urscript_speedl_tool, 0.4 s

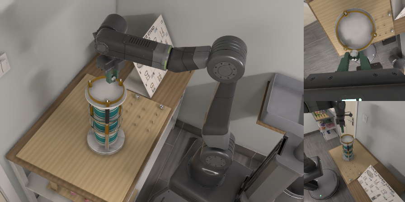R -53 831 794, 0 100 1, 67 -1 75, 25. Base. Camera 2066, 9 76 64, 99 -11 0

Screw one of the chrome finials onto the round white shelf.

speedl(in_tool([-0.044, -0.084, 0.062, 0.00, 0.01, -0.70]), a=5)
rq_move(255)
set_base([0.000, 0.000, 0.000])
